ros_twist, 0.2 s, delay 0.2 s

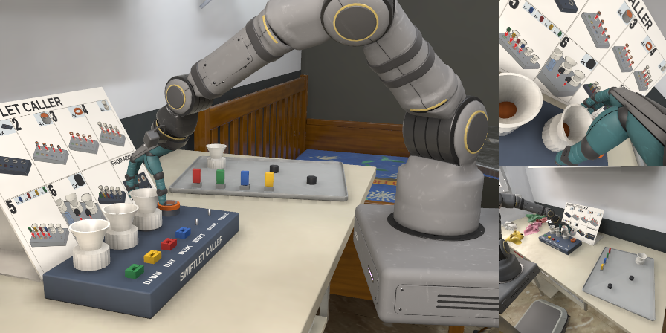R 550 -81 103, -2 1 -100, 79 -61 -2, 67, tips 13 -1 105, 20 78 106, 5 79 106. Base. Camera 314 853 395, 5 -97 -24, -100 -6 1

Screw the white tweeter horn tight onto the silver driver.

twist: {linear: {x: 0.001, y: 0.002, z: 0.007}, angular: {x: 0.02, y: -0.02, z: 1.71}}
gripper: {position: 0.067}
thumb: {thumb_x: 0.000, thumb_y: 0.000, thumb_z: 0.000}
index: {index_x: 0.000, index_y: 0.000, index_z: 0.000}
middle: {middle_x: 0.000, middle_y: 0.000, middle_z: 0.000}
cmd_vel: {linear: {x: 0.000, y: 0.000}, angular: {z: 0.00}}
